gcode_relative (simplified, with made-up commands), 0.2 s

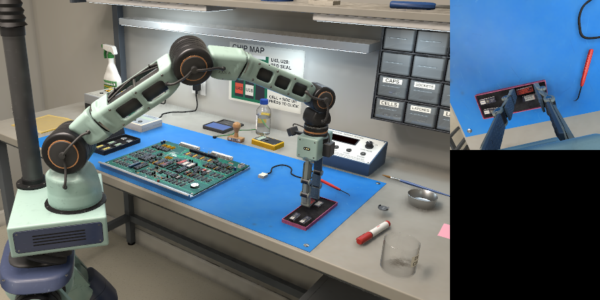R 653 -61 35, 1 0 -100, 78 63 1, 46. Base. Camera 84 -1146 617, 26 90 -35, 96 -28 1

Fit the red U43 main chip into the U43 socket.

G91 G1 X0.1 Y-0.1 Z-3.2
